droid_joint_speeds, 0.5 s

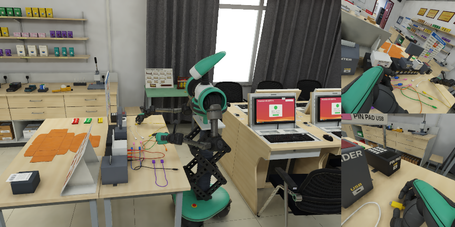R joints 5 29 -1 95 -3 -60 92, 535 -419 11, 49 17 -86, 33 -94 0, 13, tips 17 27 107, 17 67 108, 6 43 74, -10 40 66, -21 39 60. L joints 1 25 32 107 95 -90 13, 397 288 217, -14 -90 -40, -99 15 1, 72, tips 15 12 123, 15 -106 124, 6 -44 74, -10 -40 67, -21 -39 60. Torso joints 301. Base. Camera 615 1775 934, -17 -92 -35, -98 17 3

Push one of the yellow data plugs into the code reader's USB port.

[0.00, -0.01, -0.01, -0.05, -0.01, 0.06, 0.00, 0.87, 0.000, 0.000, 0.000, 0.000, 0.000, 0.000, 0.000, 0.000, 0.000, 0.000, 0.000, 0.000, 0.000, 0.000, 0.000, 0.00, 0.00, 0.00, 0.00, 0.00, 0.00, 0.00, 0.25, 0.000, 0.000, 0.000, 0.000, 0.000, 0.000, 0.000, 0.000, 0.000, 0.000, 0.000, 0.000, 0.000, 0.000, 0.000, 0.000, 0.000, 0.000, 0.000]
